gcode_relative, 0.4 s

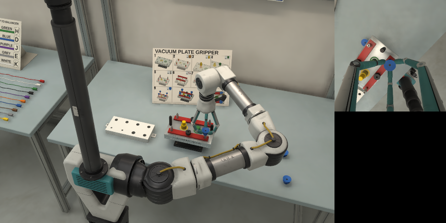R 499 -256 145, 3 -3 -100, -99 -16 -2, 27, tips 0 -22 198, 17 9 198, -16 9 197. Base. Camera -538 -441 1246, 69 24 -68, 31 -95 -2

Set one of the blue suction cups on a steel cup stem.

G91 G1 X1.5 Y-0.3 Z10.0 A0.9 B0.7 C-0.6 S32.2
M100 (thumb) 0.0 -8.8 1.3
M100 (index) 11.1 7.1 2.5
M100 (middle) -8.9 5.8 2.3
